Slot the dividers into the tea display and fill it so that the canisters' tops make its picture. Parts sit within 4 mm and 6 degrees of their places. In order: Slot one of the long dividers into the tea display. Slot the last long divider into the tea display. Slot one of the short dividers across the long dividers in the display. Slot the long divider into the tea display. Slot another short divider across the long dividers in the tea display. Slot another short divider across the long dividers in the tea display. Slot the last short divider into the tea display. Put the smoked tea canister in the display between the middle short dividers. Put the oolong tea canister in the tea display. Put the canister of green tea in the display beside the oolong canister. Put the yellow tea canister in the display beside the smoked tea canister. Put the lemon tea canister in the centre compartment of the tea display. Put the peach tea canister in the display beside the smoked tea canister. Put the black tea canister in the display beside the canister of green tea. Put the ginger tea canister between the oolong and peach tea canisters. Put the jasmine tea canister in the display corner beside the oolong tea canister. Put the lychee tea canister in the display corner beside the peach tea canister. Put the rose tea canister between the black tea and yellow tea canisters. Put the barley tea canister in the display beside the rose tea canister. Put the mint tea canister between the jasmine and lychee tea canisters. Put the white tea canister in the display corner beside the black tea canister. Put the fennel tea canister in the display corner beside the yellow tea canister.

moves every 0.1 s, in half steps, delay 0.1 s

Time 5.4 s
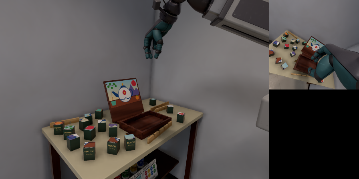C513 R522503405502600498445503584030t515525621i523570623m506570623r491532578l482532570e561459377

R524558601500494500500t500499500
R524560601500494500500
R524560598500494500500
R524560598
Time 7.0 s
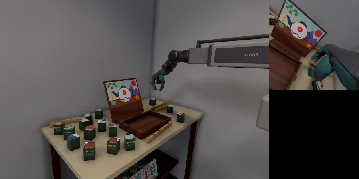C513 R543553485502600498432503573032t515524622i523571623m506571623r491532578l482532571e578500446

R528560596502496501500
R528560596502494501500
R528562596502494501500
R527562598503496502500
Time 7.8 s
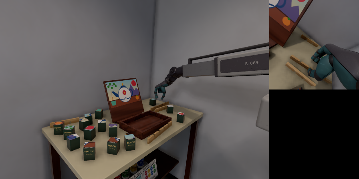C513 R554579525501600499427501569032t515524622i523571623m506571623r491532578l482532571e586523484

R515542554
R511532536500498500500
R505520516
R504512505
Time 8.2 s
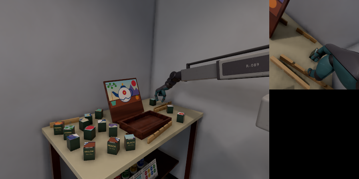C513 R557587535500600500426501567032t515524622i523571623m506571623r491532578l482532571e589531496

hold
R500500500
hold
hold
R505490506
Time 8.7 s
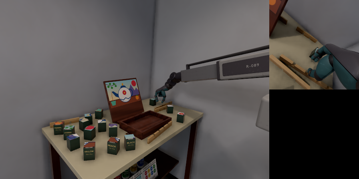C513 R557588535500600500426500567032t515524622i523571623m506571623r491532578l482532571e589533497

R513482512
R530482530
R545486546
R552490557
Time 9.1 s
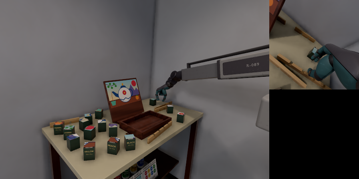C513 R560586538500600500426500567032t515524622i523571623m506571623r491532578l482532571e592530499

R554492558
R545494546502500501500
R535498534
R518502519
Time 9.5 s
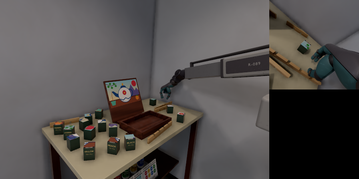C513 R570584549500600500426500567032t515524622i523571623m506571623r491532578l482532571e600529509

R507504508
hold
R500502500
hold
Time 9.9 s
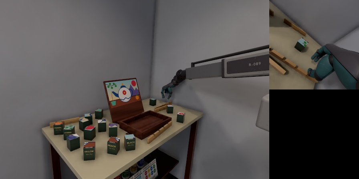C513 R572584551500600500426500567032t515524622i523571623m506571623r491532578l482532571e602530511

hold
hold
R500488500
R502480497
R506490479
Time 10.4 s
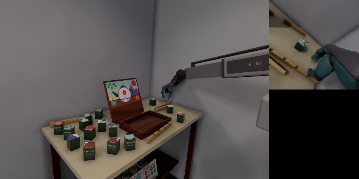C513 R572583551500600500426500567032t515524622i523571623m506571623r491532578l482532571e602529511

R509510462
R508524463
R504528481
R501522496
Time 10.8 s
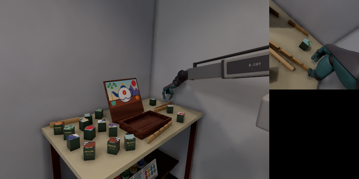C513 R574585545500600501426500567032t515524622i523571623m506571623r491532578l482532571e604530505

R500512500
R502504501
hold
hold
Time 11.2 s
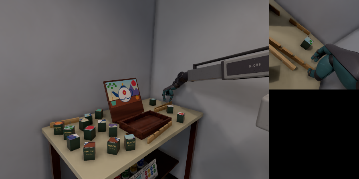C513 R574588544500600500426500567032t515524622i523571623m506571623r491532578l482532571e604532505

hold
R499510502t500504500i500497500m500496500
R499522502t500505500i500496500m500494500
R502530501i500495500m500494500
R502530501t500504500i500495500m500494500
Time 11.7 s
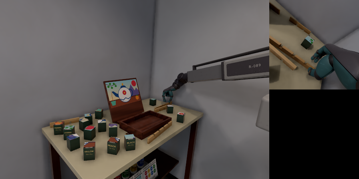C513 R574591544500600500426500567025t515527622i523568623m506567623r491532578l482532571e604534505

R502530501t500504500i500495500m500494500
R500526500t500504500i500495500m500494500
R500518500t500504500i500495499m500494499
R500510500t500504500i500495499m500494499
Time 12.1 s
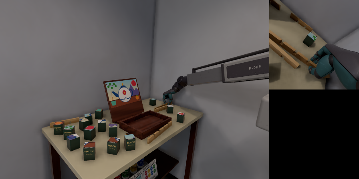C513 R574597544500600500426500567014t515532622i523562623m506560623r491532578l482532571e604540505

R502504501t500504500m500494500
R502502501t500504500i500499500
Rt500499500m500501500
Ri500499500
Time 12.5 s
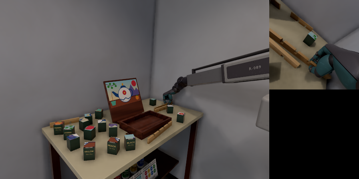C513 R574597545500600500426500567008t515534622i523558622m506555624r491532578l482532571e604541505

Ri500496499
hold
Ri500496499
Ri500497499
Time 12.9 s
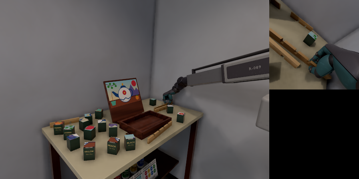C513 R574598545500600500426500567008t515533622i523556621m506557623r491532578l482532571e604541505

Rt500503499i500501500m500499499
Rt500509498i500499500m500497499r500499498l501500499
Rt501513496i499497499m500495498r500499496l502499496
Rt501512496i499494498m500494498
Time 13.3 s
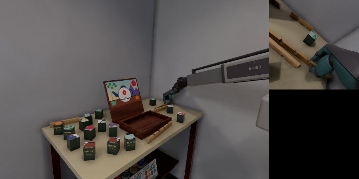C513 R574598545500600500426500567006t515535622i524556621m506556622r491531578l482532570e604541505

Ri498493498m500493497r500499496l502499496
Rr500499496l502499496
Rr500499496l501499496
Ri499494498r500499496l501499496
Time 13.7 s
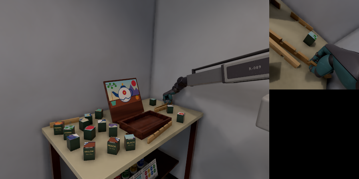C513 R574598545500600500426500567004t515535622i523555621m507555622r492530573l483530564e604541505

Rr500499496l501500496
Rt502512496r500499496
Rr500499496l501500498
R500498500t502514495m499494497r500499496l500500498
R500490500t502517493i499493497m499492496r500500496
R500480500r500500496l500501499
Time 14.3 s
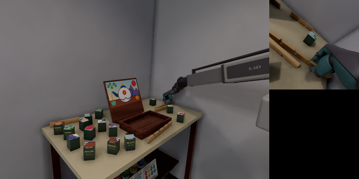C513 R574597545500600500426500567004t515535622i523555621m507555622r492528568l484530559e604541505

R502458501t502518493i498491497m499491496l500501499
R498440496r500500497
R483434472
R465442444
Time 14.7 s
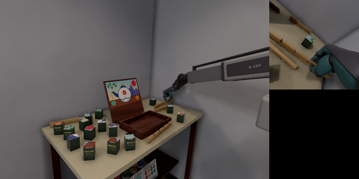C513 R574589544500600501426500567004t515536622i524555621m506555622r492528565l483531557e603534505

R453460422
R446476409497502500500
R442488407
R441492406
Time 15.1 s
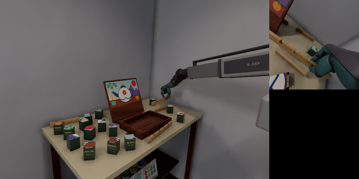C513 R564581529500600500426500567004t515536622i523554621m506554622r492528564l483531556e596526490

R442496407
R444498405500502500500
R444500405
R442500407
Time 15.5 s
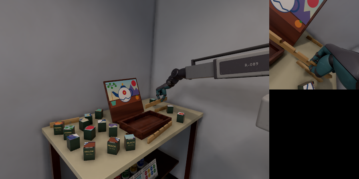C513 R552580509500600500427500568004t515536622i523554621m506554622r492528564l483531556e586524471

R442500407497500500500
R444502405497502500500
R444502405
R444502408
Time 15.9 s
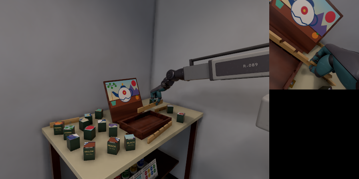C513 R540580489500600500428500569004t515536622i523554621m506554622r492528564l483531556e577524453

R448502416
R455502426
R466506445
R478512463499502502500
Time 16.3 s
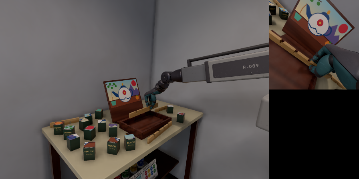C513 R528580471500600500428500569004t515536622i523554621m506554622r492528564l483531556e568524438

R489514482
R496510495
R502506501
R502504504
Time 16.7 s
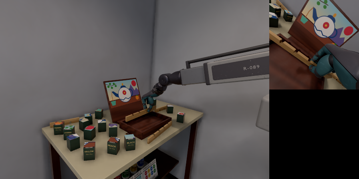C513 R525583466499600500428500570004t515536622i523554621m506554622r492528564l483531556e566526433

hold
R500502503
hold
hold
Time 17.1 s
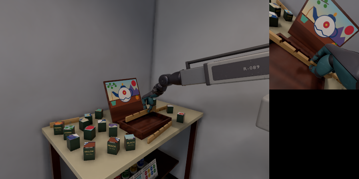C513 R525583466499600499428500570004t515536622i523554621m506554622r492528564l483531556e566527433

R502498501
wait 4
R502500504
hold
hold
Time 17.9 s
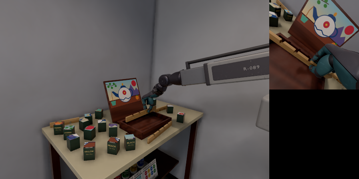C513 R525583466499600499428500570004t515536622i523554621m506554622r492528564l483531556e566527433

hold
R507508500500498500500
R514516501499496502500
R512516501
R504512501
